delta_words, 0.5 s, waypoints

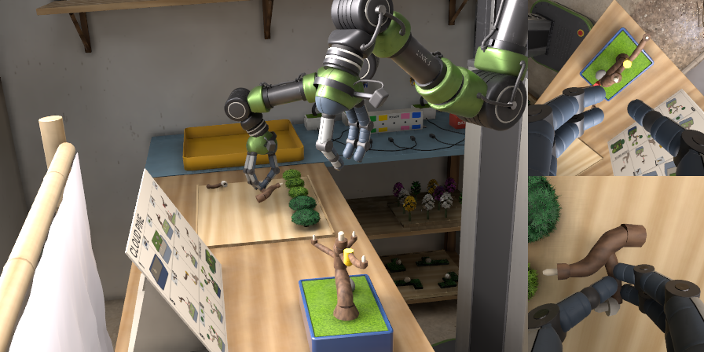R -47 652 1709, -8 96 -25, -89 -18 -41, 0, tips 0 -8 142, 12 6 146, -12 10 147. L 116 348 1024, 9 99 13, -72 15 -68, 21, tips 0 20 145, 12 -18 147, -12 -18 146. Base. Camera 734, -2 34 94, 100 6 0

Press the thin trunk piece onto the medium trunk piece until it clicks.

R left 10 up 30 near 70 tipnear 8 cw 6 tipleft 9t500520489i500479488m500473484 L left 30 down 40 away 50 tipaway 17 ccw 21 open 14t500507500i500493500m500493500 B499500500
